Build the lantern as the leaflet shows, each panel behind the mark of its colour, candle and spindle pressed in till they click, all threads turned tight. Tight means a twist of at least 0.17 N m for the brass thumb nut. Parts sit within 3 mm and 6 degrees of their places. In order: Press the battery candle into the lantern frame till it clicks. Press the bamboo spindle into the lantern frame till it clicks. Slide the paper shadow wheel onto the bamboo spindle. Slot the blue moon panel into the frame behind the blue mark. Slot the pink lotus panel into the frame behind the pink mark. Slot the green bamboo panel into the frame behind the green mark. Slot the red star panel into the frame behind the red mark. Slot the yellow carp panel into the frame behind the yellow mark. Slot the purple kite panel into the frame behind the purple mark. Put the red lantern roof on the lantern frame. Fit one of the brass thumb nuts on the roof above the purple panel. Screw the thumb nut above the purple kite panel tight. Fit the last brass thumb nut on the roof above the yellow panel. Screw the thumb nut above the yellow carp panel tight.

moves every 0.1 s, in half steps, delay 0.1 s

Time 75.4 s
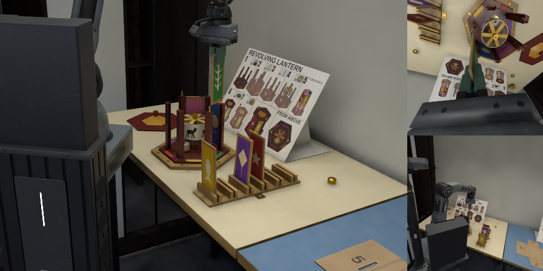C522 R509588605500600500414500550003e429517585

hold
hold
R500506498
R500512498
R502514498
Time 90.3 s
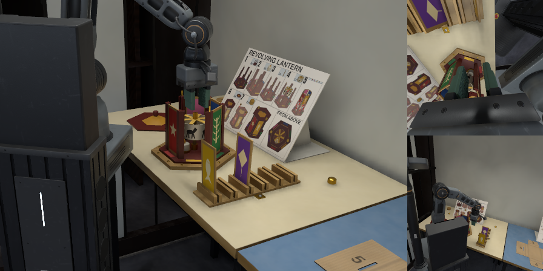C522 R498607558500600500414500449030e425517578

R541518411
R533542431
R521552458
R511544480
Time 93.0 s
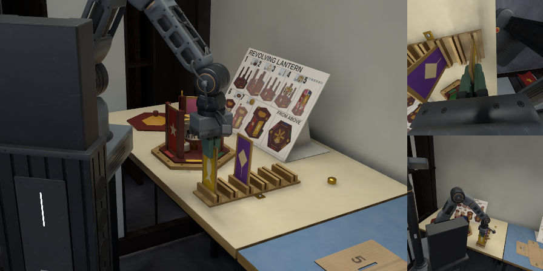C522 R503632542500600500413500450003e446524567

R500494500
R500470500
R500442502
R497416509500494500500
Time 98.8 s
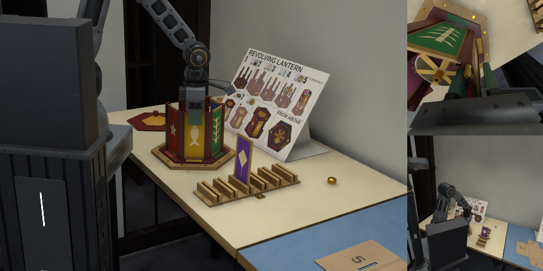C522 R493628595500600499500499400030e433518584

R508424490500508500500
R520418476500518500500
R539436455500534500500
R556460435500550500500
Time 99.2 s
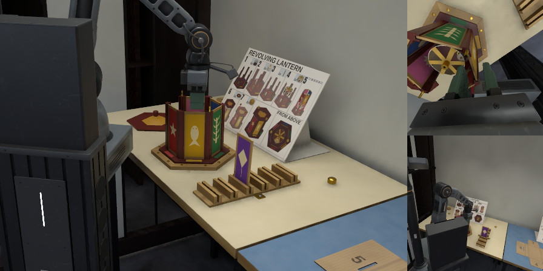C522 R497611590500600500487500401030e425517582

R564480424500558500500
R565490421500558500500
R567494421500560500500
R567496419500560500500
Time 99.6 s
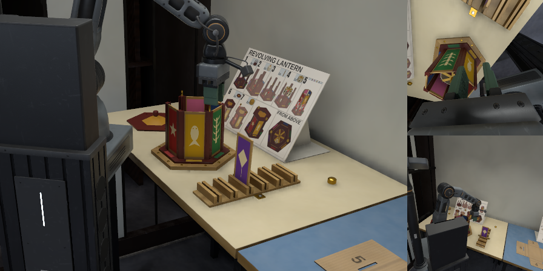C522 R511608573500600500446500416030e436519579

R567500421500558500500
R564506424500556498500
R550528440500546498500
R535548459498532500500
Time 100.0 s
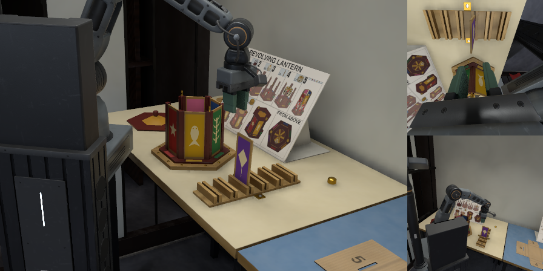C522 R523610558500600501418501443030e448524574

R519550478498516500500
R507536493
R500518500
hold
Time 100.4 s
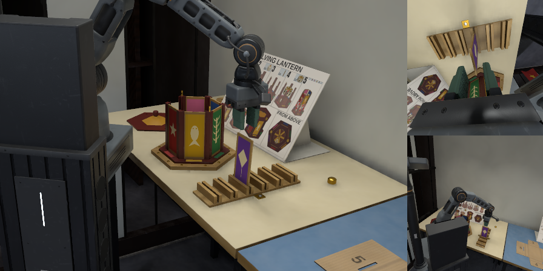C522 R526618555500600500414500449030e453527572

hold
hold
R496524499500502500500
R494550499
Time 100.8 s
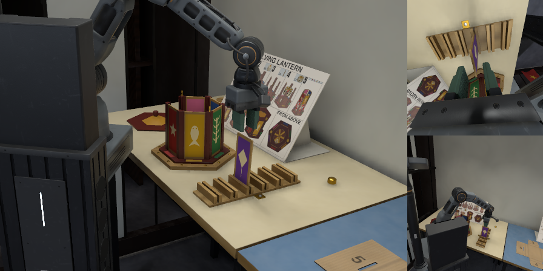C522 R526618555500600500414500449030e454527572

R496554499500502500500
R500546500
R500536500
R500526500
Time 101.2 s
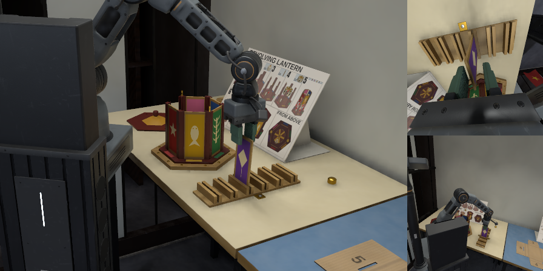C522 R525629555500600500413500450030e458530571

R500512500
R500504500
hold
hold
R500500500500500500470
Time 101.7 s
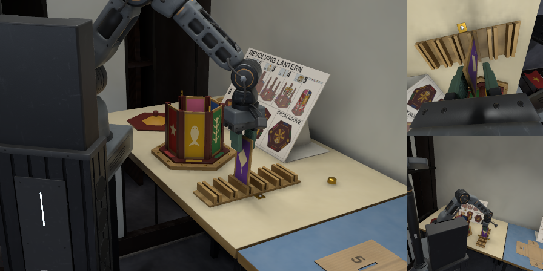C522 R525632555500600500413500450030e459530571

hold
hold
hold
hold
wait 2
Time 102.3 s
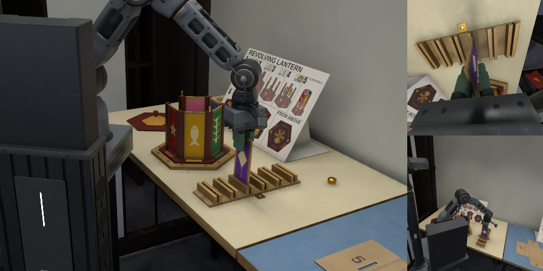C522 R525632555500600500413500450006e459530571

hold
hold
hold
R500484500
R498456500
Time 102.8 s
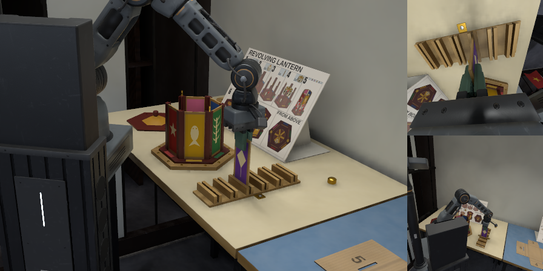C522 R525630555500600500413500450003e458530571

R496426503500502500500
R493402505
R484394511500506500500
R471396521500512500500
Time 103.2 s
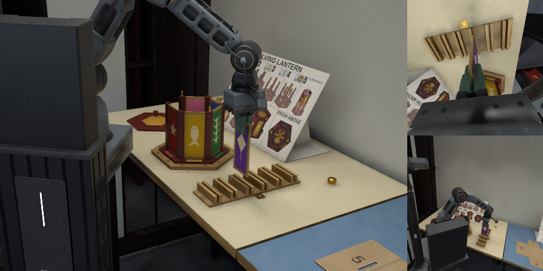C522 R523611556501600500412500452003e448524573

R455408534500520500500
R441424545500526502500
R429440555500530502500
R422454563502534502500
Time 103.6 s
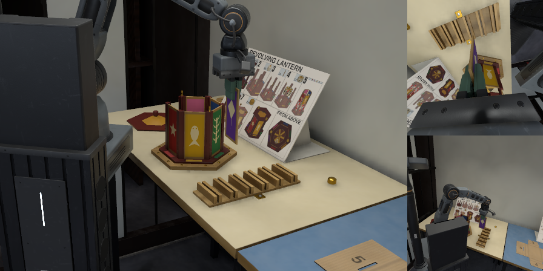C522 R511594565501600499405500469003e431518578

R423462569502536500500
R426466574500536502500
R431464581500538502500
R436464584502538502500
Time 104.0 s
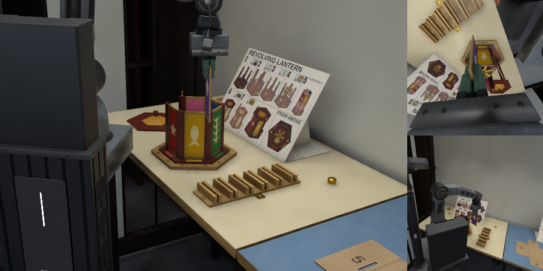C522 R498587579501600499400500492003e413516581

R440464588502538502500
R447464591502538502500
R452464594502538502500
R456464597502536502500
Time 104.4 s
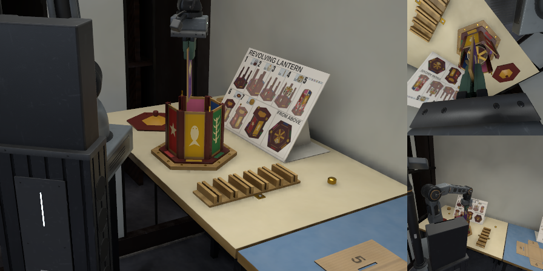C522 R485578600501600500403501523003e403517578

R463478598500536502500
R466502597500536502500
R474532580502530502500
R482560550502518500500
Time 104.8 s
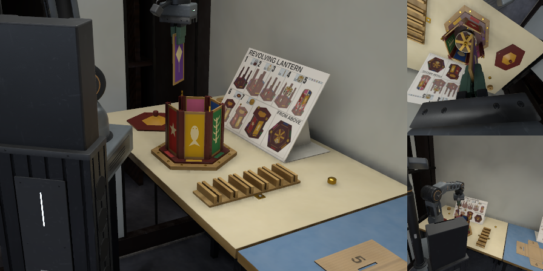C522 R478578620500600500411500546003e406517575

R492566524502508500500
R500552510
R501530504
R500512500500500500500
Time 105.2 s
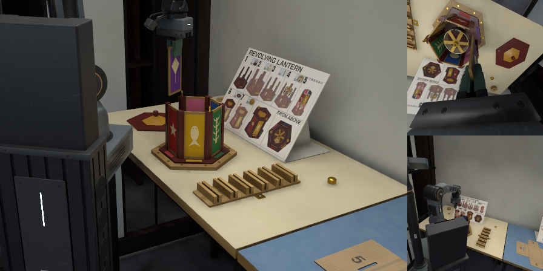C522 R477588623500600500413500549003e408516577

R500504500
hold
hold
R500504500
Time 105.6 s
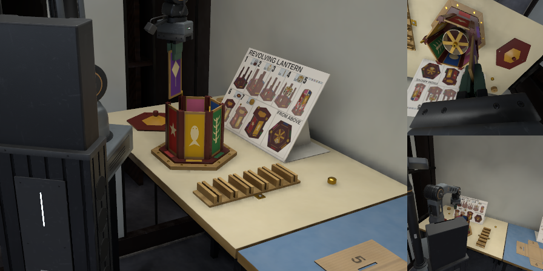C522 R477589623500600500413500550003e409516577

R500510500
R500514500
R500512500
R500510500
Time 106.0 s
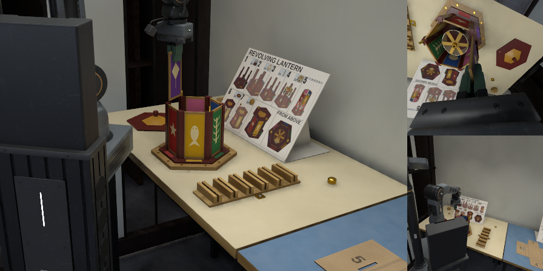C522 R477591623500600500413500549003e409516577

R500508500
hold
hold
R500500500
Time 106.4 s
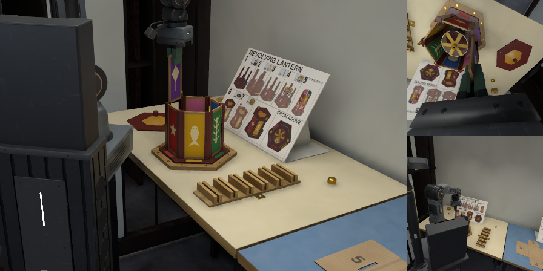C522 R477592623500600500413500549003e410516577

hold
R500504500
R500526500
R500550500
R502566502
R502572502
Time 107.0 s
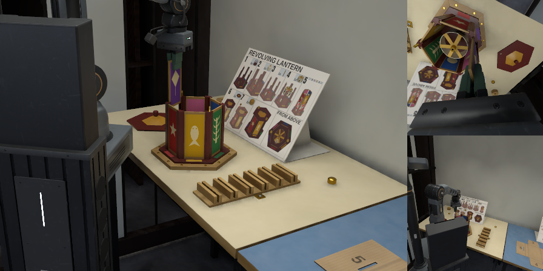C522 R477602623500600500413500549003e413516580

R500574502498500500500
R500574500
R500574500
R502570500
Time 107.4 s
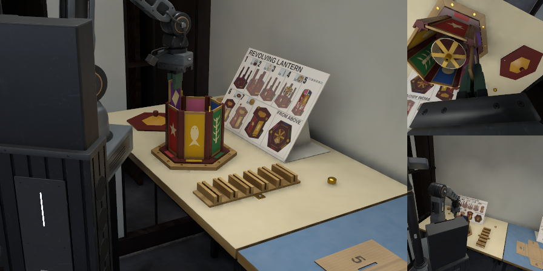C522 R477618623500600499413500549003e421516585

R502558500
R502542502
R502528502
R502520502
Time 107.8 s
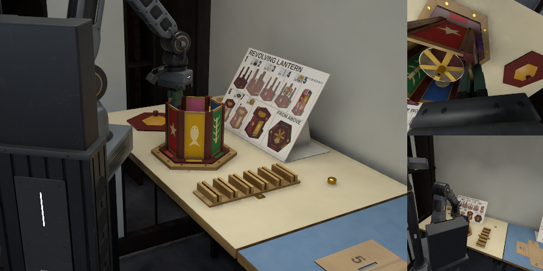C522 R477628623500600499413500550003e427517589

hold
R502504502
R502502502500500500500
hold
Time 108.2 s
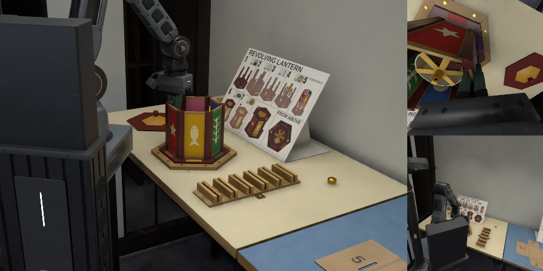C522 R477629623500600499413500550003e428518590

R502502502500500500540
R502502502500500500540
R502502502500500500540
R500500500500500500536
hold
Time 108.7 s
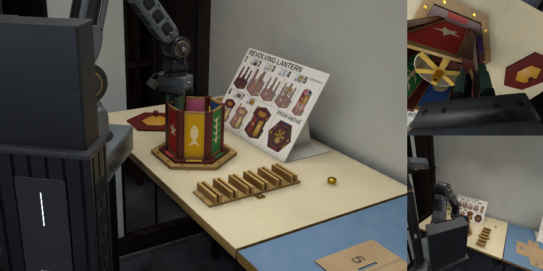C522 R477629623500600499413500550030e428518590

hold
hold
hold
R500494500
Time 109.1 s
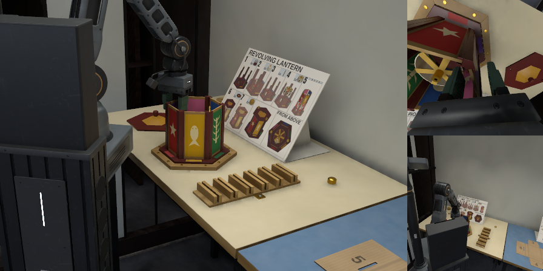C522 R477629623500600499413500550044e428518590

R500468500
R500440502500498500500
R495416515500490500500
R488412535500482500500
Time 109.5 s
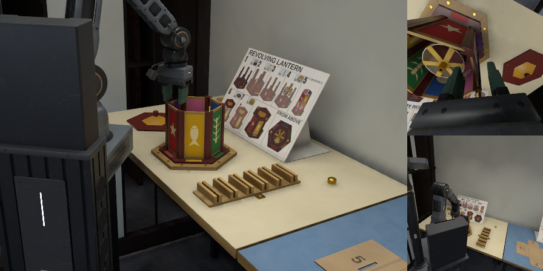C522 R477618624500600500412500547044e421516585

R477446563500478500500
R467488589500476500500
R465524602500478502500
R465542602500482502500
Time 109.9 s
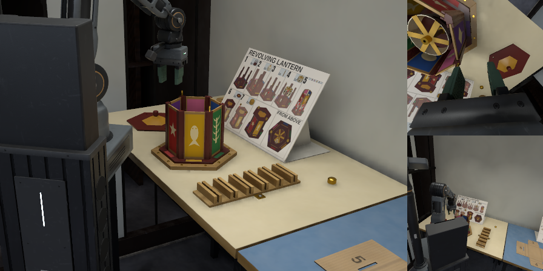C522 R471612641501600499405501532044e422517589

R463548600500484500500
R463548600500484500500
R463550600502484500500
R465550600502484502500
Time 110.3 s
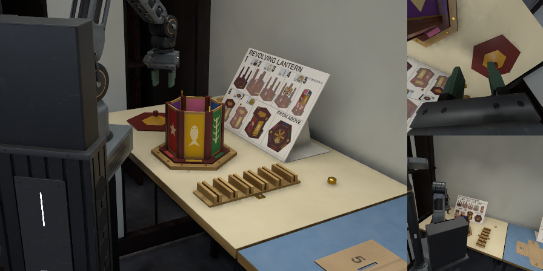C522 R464622662501600499402501521044e429521604

R467552599502484502500
R468558593502482500500
R474570574502482500500
R482576550502484500500
